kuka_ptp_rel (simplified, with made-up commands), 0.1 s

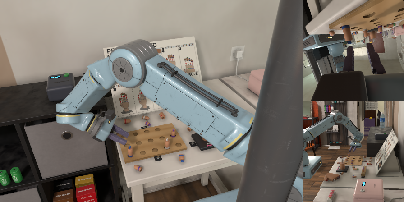R joints -42 59 4 77 -64 123 -53, 443 280 67, -32 -78 -54, 91 -41 5, 27. Torso joints 472. Base. Camera -216 359 608, 83 -23 -51, -28 -96 -3

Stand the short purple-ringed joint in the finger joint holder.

PTP_REL {A1 3.10, A2 -2.65, A3 1.81, A4 3.35, A5 3.44, A6 -9.05, A7 7.18}
